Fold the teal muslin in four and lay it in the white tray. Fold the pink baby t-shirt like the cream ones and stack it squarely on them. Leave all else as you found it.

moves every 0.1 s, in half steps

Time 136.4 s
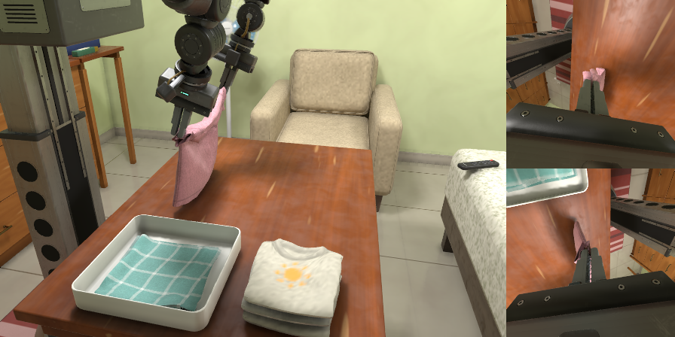C526 R464576445469591526407465514004e460493375 L482576526462592490590535472003e508491590

R541540492495500496500 L543540491502500495500
R541540492495500496500 L541540492503498494500
R539540493495502496500 L540540490502498492500
R540540490495502496500 L540540490501500493500e506504477
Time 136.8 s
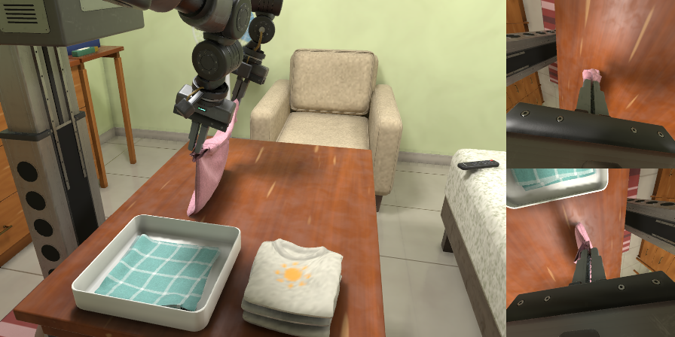C526 R472584443472593524407468515004e463497379 L491584524465593491591531474003e509495585

R540540490495500496500 L540540490502500495500
R540542490493500495500 L540540490503498494500
R541542492493502495500 L541542492502498492500
R541542492494502494500e518506525 L540542490502500492500
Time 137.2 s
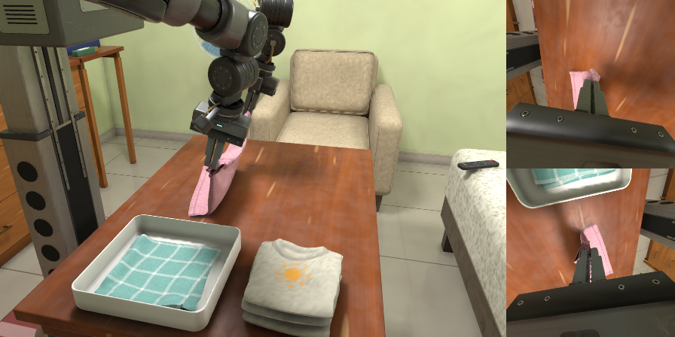C526 R481593441474595520406471517004e466501384 L499592522469595493593528475003e510498580

R539542493494500494500 L540542490502500492500
R538542491494500494500 L540542490502500492500
R538542491494502494500 L540542490502498492500
R541542492494502494500 L540542490502498492500
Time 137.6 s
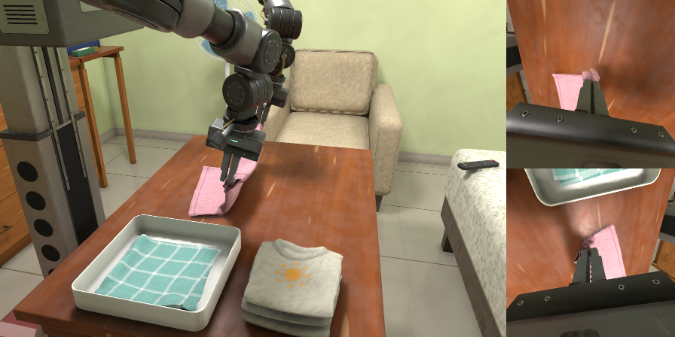C526 R489601439478596516405475519004e469504390 L508601520474596494594524476003e510503573

R541542492494500494500 L540542490502500492500
R539542493494500494500 L540542490503500489500
R540542490492502493500 L540542490503500489500
R540542490492502493500 L540542490503498489500
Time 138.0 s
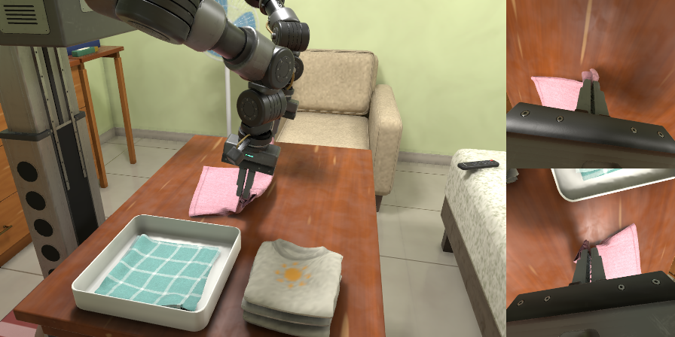C526 R498610438482598512404480520004e472509396 L516609518480598496595519477003e510507566

R539544493493500490500 L540542490502498490500
R537540494493500490500 L536540490502500490500
R531536495494500492500 L534534491503500489500
R527528495494500494500 L526528493502500490500
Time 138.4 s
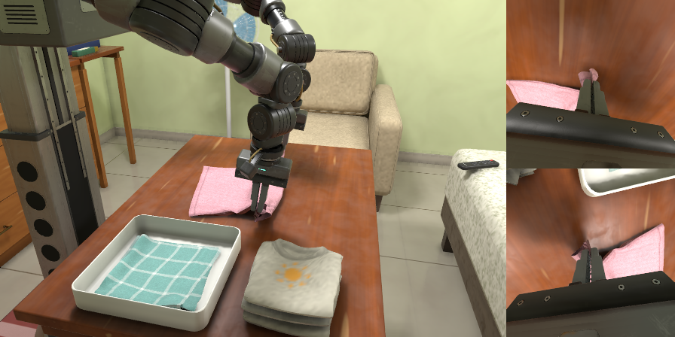C526 R506618436487599507403486521004e474514404 L524617516486599498597513477003e508513559

R520522494497500495500 L520522494501500493500
R511512499498500496500 L511512499
L503506501501500497500
L500502500
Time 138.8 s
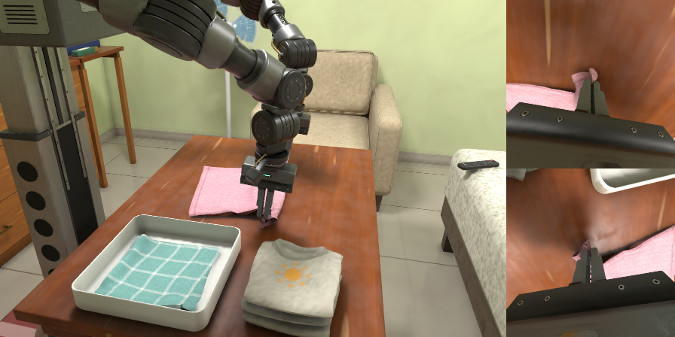C526 R508621436490599506403489521004e474515406 L527620515489599499597510478003e508514557

hold
R500502500500500500518 L500502500500500500519
hold
hold
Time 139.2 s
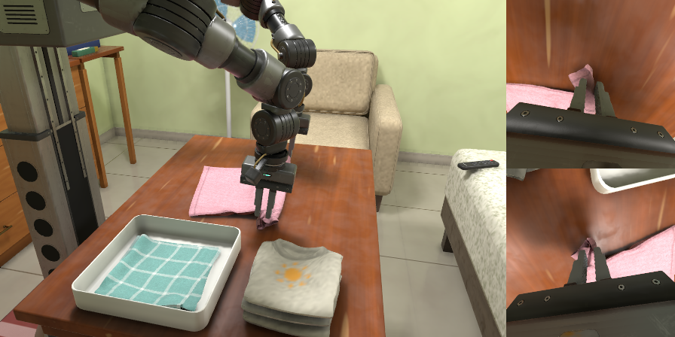C526 R508621436490599506403489521021e474515406 L527620515490599499597510478022e508514557

hold
R500502500500500500518 L500502500500500500518
hold
hold
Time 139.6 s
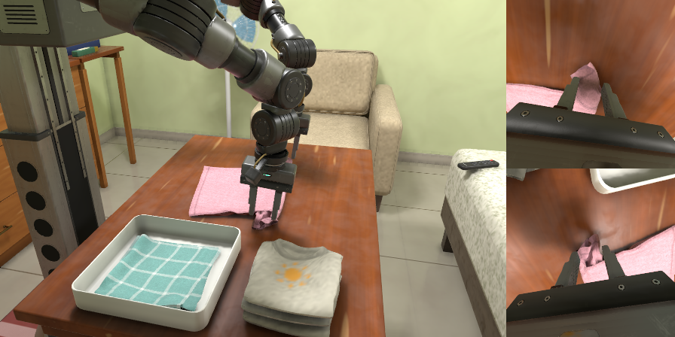C526 R508621436490599506403489521040e474515406 L527620515490599499597510478040e508514557

hold
R500502500500500500504 L500500500500500500504
R500496500 L500496500
R500490500 L500490500
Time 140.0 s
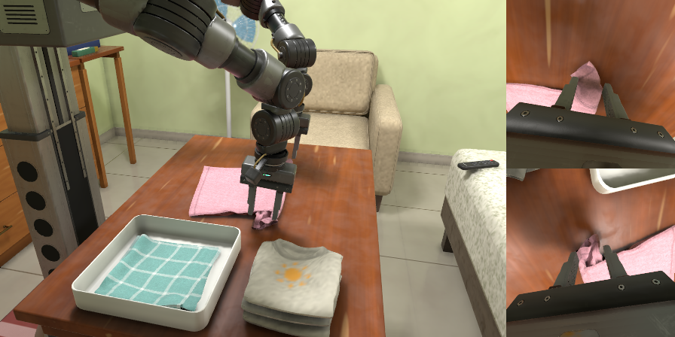C526 R508620436490599506403489521044e474515406 L527620515490599499597510478044e508514557

R499480498 L500480500
R497470499 L498470501e512464510
R493456499e503456476 L494458501
R488450502499498498500 L482450500500498500500
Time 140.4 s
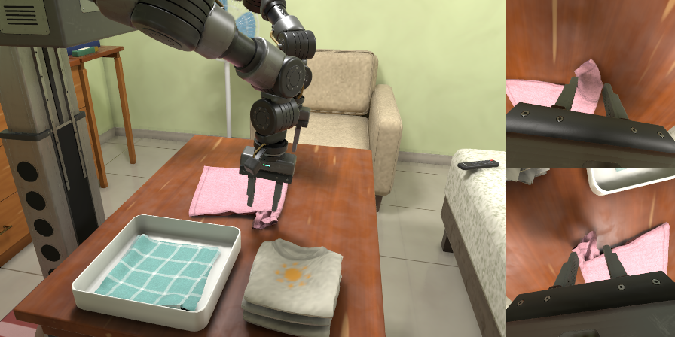C526 R508615436490599506403489521044e474510402 L526615515490599499597510478044e510508559

R473456510498494496500 L461454496501496497500
R460468519498490496497 L442468490501494497497
R456482523498488496500 L430484483501492497500
R455494526500488496500 L425494483502490495500
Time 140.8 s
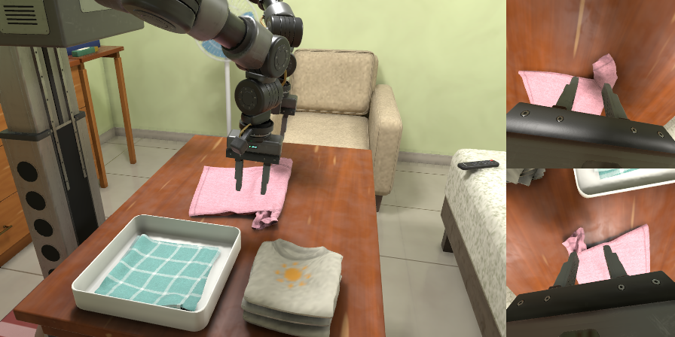C526 R500606439493600504401492515042e473505397 L515605513492600499598508482041e511504564

R455504526499488494500 L424504481502492495500
R455508526497488495500 L425508483501492497500
R453510527498486496500 L424512481501492497500e498510479
R452512525498486496497 L425514483502492495500
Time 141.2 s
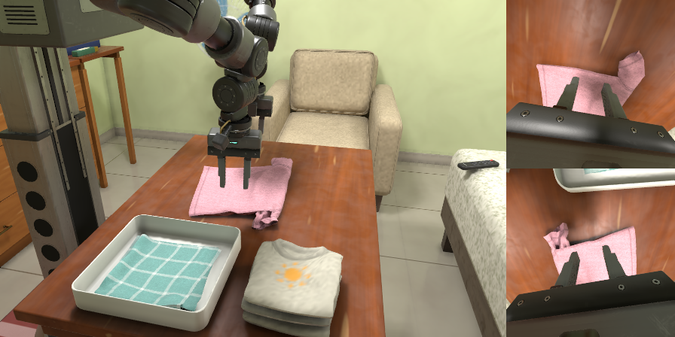C526 R491607444496600502400496506041e472506396 L500606509496600499599504488041e510508562

R450516524497488495500 L424516484502492495497
R448520521497490495500e502508508 L425520486501492497500
R449526518498492496500e501510506 L428526488501494497500
R448532514499494498500 L431534494501496497496
